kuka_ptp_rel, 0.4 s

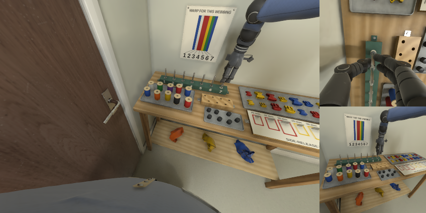R joints 123 30 -128 94 -67 26 -28, 840 -220 107, 2 2 -100, -100 3 -2, 4, tips 0 -11 176, 15 10 176, -15 21 178. Torso joints 589. Base. Camera 132 17 541, 63 19 -76, 28 -96 0

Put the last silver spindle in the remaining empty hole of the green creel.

PTP_REL {A1 -1.04, A2 -0.13, A3 -0.09, A4 -0.23, A5 0.22, A6 -0.35, A7 -0.04}
GRIP(11.4)
SET_thumb({thumb_x 0.0, thumb_y -13.8, thumb_z 4.2})
SET_index({index_x 0.0, index_y 18.4, index_z 7.6})
SET_middle({middle_x 0.0, middle_y 4.3, middle_z 0.2})
